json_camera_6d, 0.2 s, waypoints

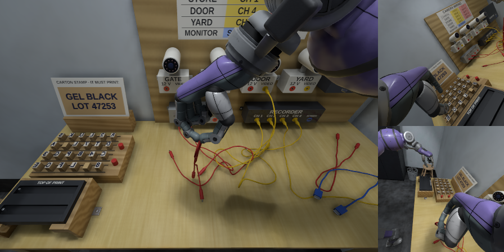R 18 27 268, 2 90 43, -84 -22 50, 0, tips 18 38 107, 19 51 109, 6 45 62, -10 43 56. L -460 78 348, 14 45 88, -35 86 -38, 17, tips 15 -24 124, 16 -69 125, 6 -43 74, -10 -40 66. Base. Head 0 43. Camera 515, 0 -74 -68
{"right": {"position": [0.018, 0.027, 0.268], "rotation": [-0.545, 0.368, -0.753, -0.838, -0.221, 0.499], "gripper": 0.000, "thumb": [0.018, 0.038, 0.107], "index": [0.019, 0.051, 0.109], "middle": [0.006, 0.045, 0.062], "ring": [-0.010, 0.043, 0.056]}, "left": {"position": [-0.460, 0.078, 0.348], "rotation": [0.926, 0.259, -0.276, -0.352, 0.857, -0.377], "gripper": 0.017, "thumb": [0.015, -0.024, 0.124], "index": [0.016, -0.069, 0.125], "middle": [0.006, -0.043, 0.074], "ring": [-0.010, -0.040, 0.066]}, "base": [0.000, 0.000, 0.000], "head": [-0.001, 0.742]}

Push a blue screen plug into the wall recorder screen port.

{"right": {"position": [0.008, 0.064, 0.295], "rotation": [-0.546, 0.368, -0.752, -0.838, -0.223, 0.499], "gripper": 0.000, "thumb": [0.019, 0.045, 0.103], "index": [0.021, 0.043, 0.104], "middle": [0.006, 0.045, 0.063], "ring": [-0.010, 0.042, 0.057]}, "left": {"position": [-0.461, 0.079, 0.348], "rotation": [0.926, 0.259, -0.276, -0.352, 0.857, -0.376], "gripper": 0.017, "thumb": [0.015, -0.025, 0.123], "index": [0.015, -0.069, 0.125], "middle": [0.007, -0.044, 0.075], "ring": [-0.010, -0.040, 0.066]}, "base": [0.000, 0.000, 0.000], "head": [-0.001, 0.742]}
